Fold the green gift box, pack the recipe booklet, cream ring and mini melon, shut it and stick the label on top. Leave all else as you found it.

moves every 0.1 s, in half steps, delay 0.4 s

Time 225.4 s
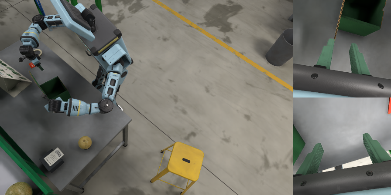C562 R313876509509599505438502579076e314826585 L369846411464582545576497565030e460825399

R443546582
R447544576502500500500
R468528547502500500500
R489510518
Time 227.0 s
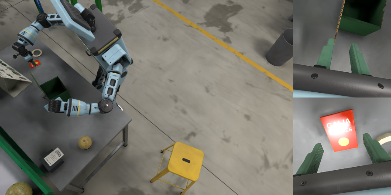C562 R281905539513599510439500579076e318832595 L368846411465582545576497565030e460825399

hold
hold
R500498500500500500497
R500498500500500500496
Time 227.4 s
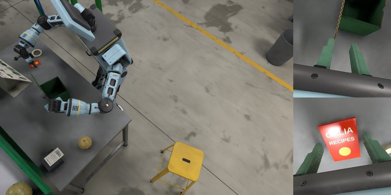C562 R281911539513599510439500579076e318835593 L368846411464582545576497565030e460825399

hold
R500500500500500500497
hold
R500500500500500500497
hold
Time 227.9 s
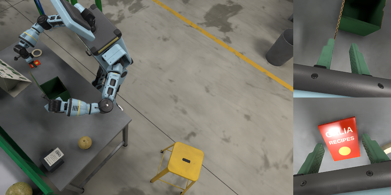C562 R281911539513599510439500579072e318835593 L369846411464582545576497565030e460825399

R500500500500500500497
hold
R500500500500500500497
hold
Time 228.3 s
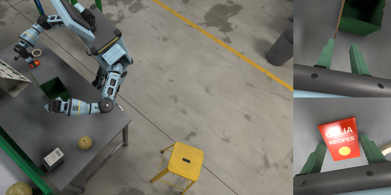C562 R281911539512599510439500579066e318835593 L369846411464582545576497565030e460825399

R500500500500500500497
hold
hold
R500500500500500500496
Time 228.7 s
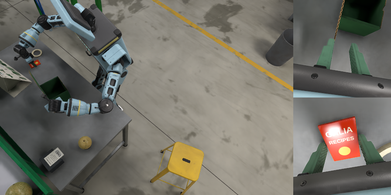C562 R281911539512599509439500579060e318835593 L369846411464582545576497565030e460825399

R500500500500500500509
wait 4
R502472498500498500500
R504442496500496500500
R513430484498490502500
R525434469496484502500
R538432455494476502500e494474502
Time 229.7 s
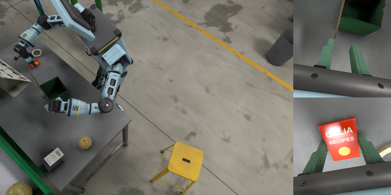C562 R281911539513599509439500579060e318835593 L369846411464582545576497565030e460825399

R546428448492472502500e492472498
R552432446492472502500
R558438442494472502500
R562444438494472502500
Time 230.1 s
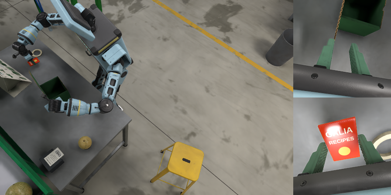C562 R284898536510599509433500575060e317830596 L369846411464582545576497565030e460825399

R566452436494472504500
R570460437494472504500
R573462435494472502500
R573466433494472502500e494492446
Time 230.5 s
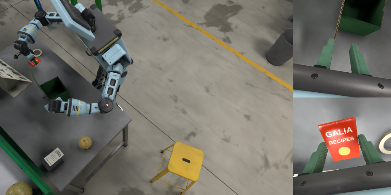C562 R295883524507600505419502559060e316825594 L369846411464582545576497565030e460825399

R571470433494474504500
R569470429494474504500
R569472429496472502500
R565470424496472504500
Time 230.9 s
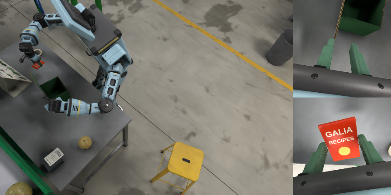C562 R310873511503600502409502541060e314825586 L369846411464582545576497565030e460825399

R563472422496472504500
R561476418494472504500e513486416
R559482416494472504500
R557494416494472504500
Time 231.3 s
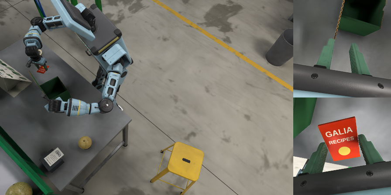C562 R325867496501600498402501521060e314823572 L369846411465582545576497565030e460824399

R555508414494472504500
R549526416494472504500
R543536424496474504500
R524526453496484502500
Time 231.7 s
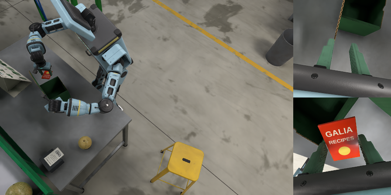C562 R339862478498600495400498500060e317821553 L369846411464582545576497565030e460824399

hold
R500502500
hold
R500500500
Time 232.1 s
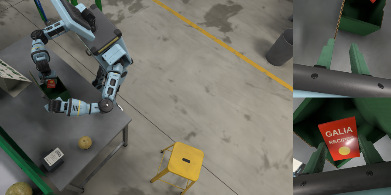C562 R349865462497600491402496482060e324823537 L369846411464582545576497565030e460824399

hold
hold
hold
hold
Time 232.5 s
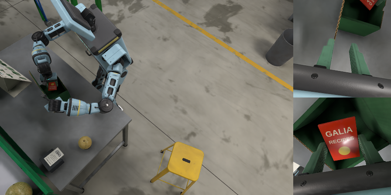C562 R351868459497599490403495478060e325824536 L368846411464582545576497565030e460824399

R500544504510500500500
R500588508518502499500e517530485
R500608508522502499500e523538481
R500602508520500499500e527538479
R502598508518500501500
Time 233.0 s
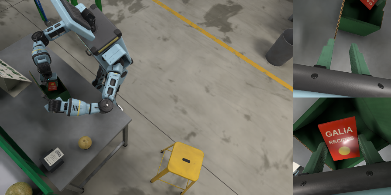C562 R351868458497599490403495478060e325823536 L369846411464582545576497565030e460824399

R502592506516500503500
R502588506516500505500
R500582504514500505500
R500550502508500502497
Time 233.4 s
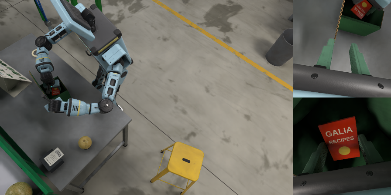C562 R351891460499600506402500478060e330831531 L368846411464582545576497565030e460825399

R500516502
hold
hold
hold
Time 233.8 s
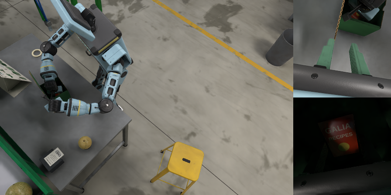C562 R351907461496599517402500478059e338839526 L369846411464582545576497565030e460824399

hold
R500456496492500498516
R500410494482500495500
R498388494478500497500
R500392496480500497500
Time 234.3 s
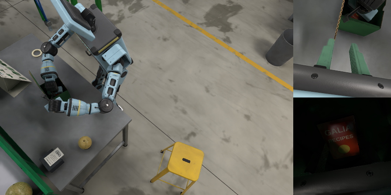C562 R351909461496598518402500478056e339840526 L369846411464582545576497565030e460824399

R502392498480500499500e465454527
R502394500480500501534
R502408504482502501500
R498426510486504499500
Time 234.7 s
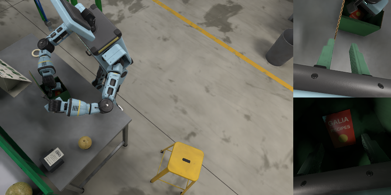C562 R351894460498600507402499478072e332835531 L368846411464582545576497565030e460824399

R489448522492508500500
R481468537496512498500
R466486561496514496500
R453498582498516496500
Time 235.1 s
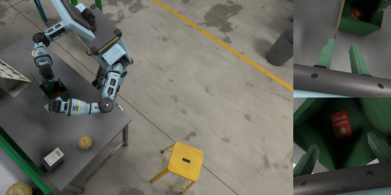C562 R351874460497600494403496478093e325826536 L369846411464582545576497565030e460824399

R448512594500518496500e468506601
R448518594502516496500
R448524592502516496500
R448526592502516496500
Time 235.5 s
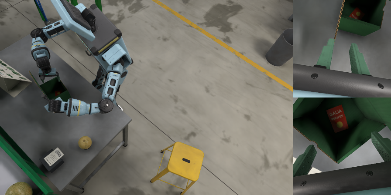C562 R347864469498599487401496487106e320824546 L369846411464582545576497565030e460824399

R446526592504518496500
R447524590504518496500
R445526590506520494500
R444526592506522494500
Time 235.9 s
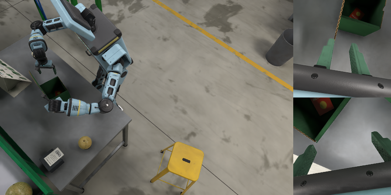C562 R337866487499599488400498498106e315826569 L368846411464582545576497565030e460824399

R443528590508524494500e515486583
R443528590508526494500e517482575
R445528590510526494500
R447528590510524496500
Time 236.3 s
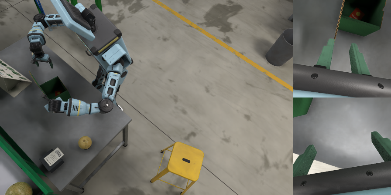C562 R326872506500599490401501511106e315826590 L368846411464582545576497565030e460824399

R446526592510524496500
R444526594510524496500
R448528592510522496500
R448528592512522496500
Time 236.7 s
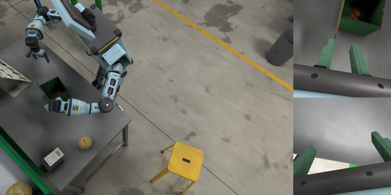C562 R312879528504600496405505532106e319824607 L369846411464582545576497565030e460824399

R448528592512520498500
R450528594510520498500
R452526594510520498500
R455524588510518498500
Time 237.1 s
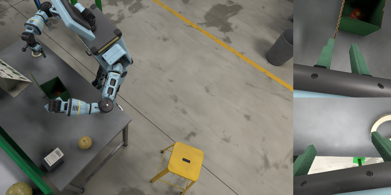C562 R300885548507600503412505548106e324821618 L369846411464582545576497565030e460824399

R472516555506512500500
hold
R500500500
hold
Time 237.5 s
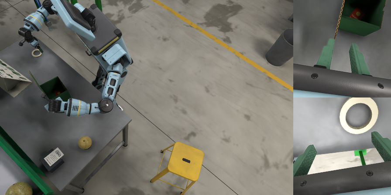C562 R289891568510599509421502561106e327819624 L369846411464582545576497565030e460824399

R496504496
R485524485
R473546473502498500500e478524459
R473556473
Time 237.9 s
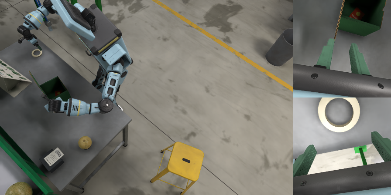C562 R285893575510599511424500565106e328819626 L369846411464582545576497565030e460824399

R479552479
R488548490
R496544496
R500528500
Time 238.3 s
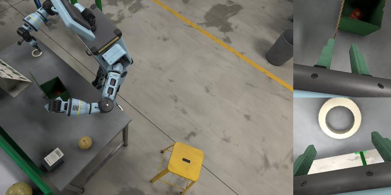C562 R283896573510599511424500565106e326822621 L369846411464582545576497565030e460824399

R500510500
hold
R500500500500500502496
hold
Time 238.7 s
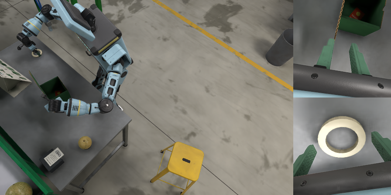C562 R279908569510599512424500565106e323827615 L369846411464582545576497565030e460824399

hold
R500500500500500498496
hold
R500500500500500500496
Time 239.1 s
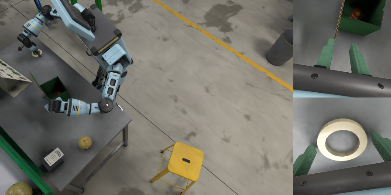C562 R279910569510599512424500565105e323828615 L369846411464582545576497565030e460824399

hold
R500500500500500500496
hold
R500500500500500500496
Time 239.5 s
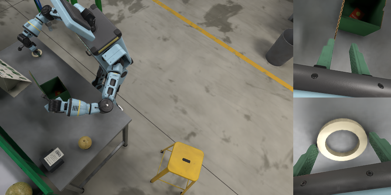C562 R279910569510599512424500565098e323828615 L369846411464582545576497565030e460825399

hold
hold
hold
hold
hold
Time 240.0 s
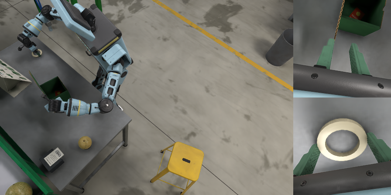C562 R280910569510599512424500565089e323828615 L369846411464582545576497565030e460825399

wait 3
R500470500
R504440494500496500500
R515426477498488502500
R528430457498480502500
R538432441496476502500
R549438428496476500496
R555446422496476500500e487490477
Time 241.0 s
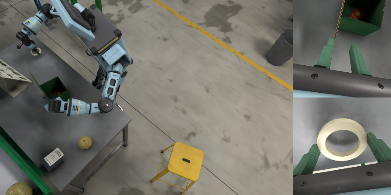C562 R280903569510599512423500564089e324825617 L368846411464582545576497565030e460824399

R557454416496478500500
R559460416496482502500
R561466414498482500500
R561468412498482500500
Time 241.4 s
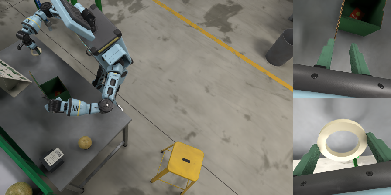C562 R288889557506599511414499551088e323822617 L369846411464582545576497565030e460825399

R561472412496484500500
R561472412496484502500e481504431
R561472412496484502500e481502425
R563472412496484500500e485502419
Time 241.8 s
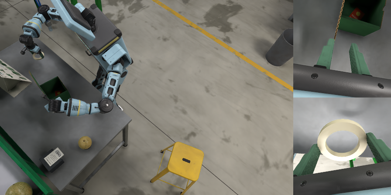C562 R302879537503600509406500535088e319822609 L369846411464582545576497565030e460824399

R563472412496484500500
R559470412496482502500
R559472410496482502500
R559470410494482502500e499480410
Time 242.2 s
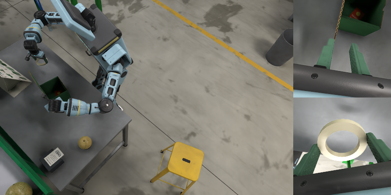C562 R316873518501600507403499524088e315824594 L369846411465582545576497565030e460824399

R561468410492480502500e503466412
R559472410492480502500e511472410
R560480408492478502500e519486409
R556496406492476502500
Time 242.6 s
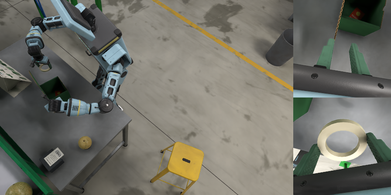C562 R329867499499600504401499511088e314824574 L368846411465582545576497565030e460824399

R554510406490476502500
R549530410490476502500
R541544419490478504500
R524534449492486502500
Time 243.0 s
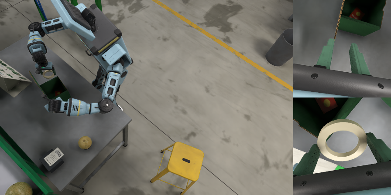C562 R342861480498600498400498495088e316819554 L369846411465582545576497565030e460824399

hold
R498502500
hold
hold
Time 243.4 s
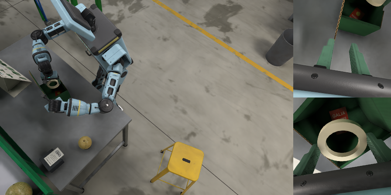C562 R352868461497600492402495479088e324822538 L369846411464582545576497565030e460824399

hold
R496542500508500500500
R492584500516498499500
R492602500518498499500e523534479
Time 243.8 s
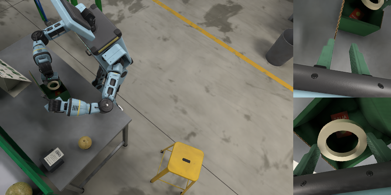C562 R352869461497599490403495478088e324823537 L368846411464582545576497565030e460824399

R492594500518498499500
R494590502518498501500
R498588506518500503500
R500582506516500505500
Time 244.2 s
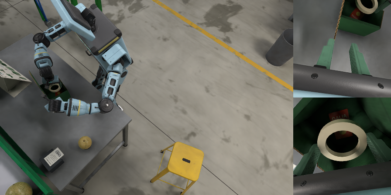C562 R351880460498600498403498477088e326827535 L369846411464582545576497565030e460824399

R502576504516500505500
R502548502
hold
hold
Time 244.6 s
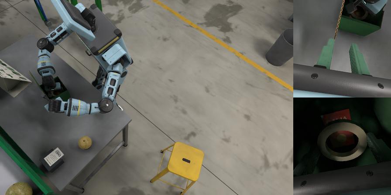C562 R350897461498599510403500476088e333834529 L369846411464582545576497565030e460824399

hold
R500500500500500500513
hold
R500500500
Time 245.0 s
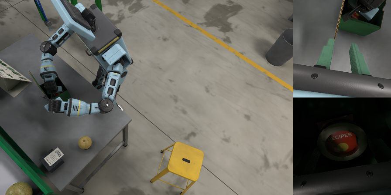C562 R350908461496598517403500476088e338838526 L369846411464582545576497565030e460824399

hold
hold
hold
R498458496492500498500 L511508486500484494540
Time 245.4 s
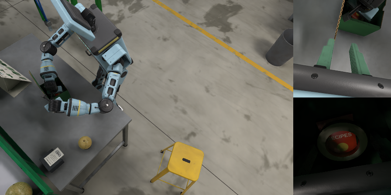C562 R350908461496598517403500476101e338838526 L369846411464582545576497565030e460824399

R498414494482500497500e457462528 L521516473502470488540
R498394496478500497500e451452534 L527518469505464486540
R502400498480500497500 L527518469505464486540
R502398498480500499500 L525518469503464486540
R502398500480500499500 L523516471504464488530
R502406506484500499500 L523516471504464488500
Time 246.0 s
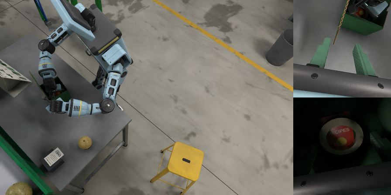C562 R350902461497599513403500476101e333834529 L370847409463583542570495571044e463824398

R503412516488502500500 L523516471504464488500
R505416534492504500500e475462533 L523516473506464488500
R506424556494506498500e472464545 L523516473506464488500
R507434574498506498500 L521514475506464488500
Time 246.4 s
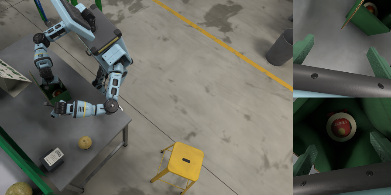C562 R351877461498600495403496476101e326826536 L376851402461586533544486588109e470824398

R509446586500506498500 L521514475506464488500
R511456592502506496500 L521516475506462490500
R512462595504508496500e475460569 L523516475506464490500
R514466597506508498500e479452569 L523514475506464488500
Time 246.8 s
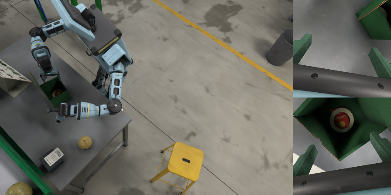C562 R351858468498599488402495479101e320818543 L381854396461588526517479596110e476824398

R516466599508508498500 L523514475506464490500
R514468599510508496500e489464568 L523514475506464490500
R512470601512510496500e491454572 L523516475508462490500
R508468600512508498500e497460572 L521514477508464490500
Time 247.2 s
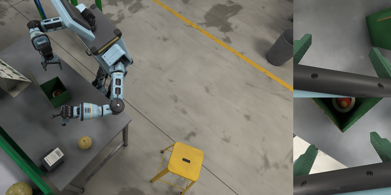C562 R354848487499599488401497484101e315812557 L386858390461590520488474596110e480824398

R506470594512508498500e499476568 L523514477506464488500
R504478560508504498500e502484544 L523512475506464490500
R501494522 L523516475506464490500
L523514475506462490500
